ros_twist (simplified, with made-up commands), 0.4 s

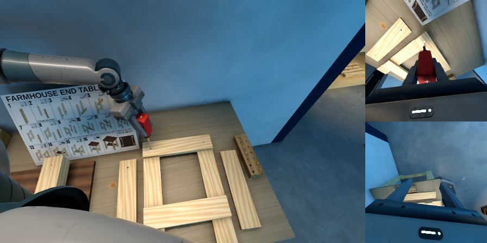R 471 -399 371, 0 -1 -100, -98 -21 0, 94. L 460 291 219, 0 -31 -95, 100 -1 0, 42. Base. Head 19 53. Camera 127 25 800, 57 19 -80, 32 -95 0

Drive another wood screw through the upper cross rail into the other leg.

right_twist: {linear: {x: -0.002, y: 0.000, z: 0.001}, angular: {x: 0.00, y: 0.00, z: 0.00}}
right_gripper: {position: 0.094}
left_twist: {linear: {x: 0.041, y: -0.172, z: 0.014}, angular: {x: 0.00, y: 0.00, z: 0.00}}
left_gripper: {position: 0.032}
cmd_vel: {linear: {x: 0.000, y: 0.000}, angular: {z: 0.000}}
head: {pan: 0.00, tilt: 0.00}
